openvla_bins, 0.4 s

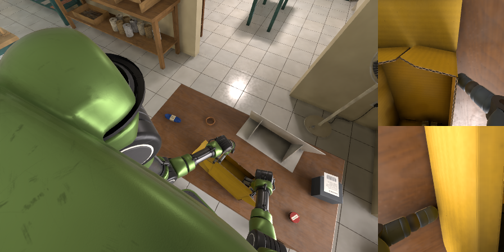R 355 374 970, -25 31 92, -67 -74 7, 11, tips 0 -12 125, 12 15 129, -12 16 129. L 224 193 997, 1 62 79, 74 -54 41, 104, tips 0 28 146, 12 -92 134, -12 -93 134. Base. Camera 1809, 0 -48 -88

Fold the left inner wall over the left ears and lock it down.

128 128 128 129 127 128 14 128 130 128 128 127 128 128 127 128 128 128 128 128 128 128 181 128 128 128 128 128 128 128 128 128 128 128 128
